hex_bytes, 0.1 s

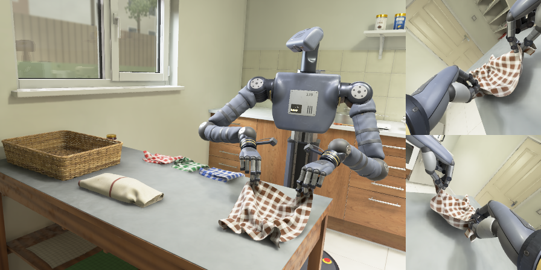R 199 380 1033, -1 90 -43, -3 -43 -90, 0, tips 18 49 121, 21 59 126, 4 49 122, -11 43 56, -22 42 51. L 342 380 934, -32 90 -28, 69 43 58, 0, tips 20 -50 121, 26 -55 126, 5 -40 118, -11 -43 56, -22 -42 51. Base. Camera 463, 1 21 98, 100 -4 0

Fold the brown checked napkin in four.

81F7777D282C7F581BFFF8008008008008008008008008008008008008008008008328727DA7CC814822FFF800800800800800800800800800800800800800800800800800800
